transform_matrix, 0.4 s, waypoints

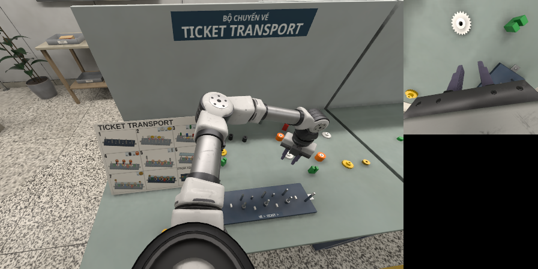R 604 -439 892, 0 0 -100, -71 -71 0, 33. Base. Camera 250 -10 1469, 69 -9 -72, -12 -99 0
matrix: 0.707 -0.708 -0.004 0.604 -0.708 -0.707 -0.003 -0.439 -0.001 0.005 -1.000 0.892; gripper: 0.033
base: 0.000 0.000 0.000

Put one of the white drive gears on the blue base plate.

matrix: 0.707 -0.708 -0.004 0.632 -0.708 -0.707 -0.003 -0.468 -0.001 0.005 -1.000 0.907
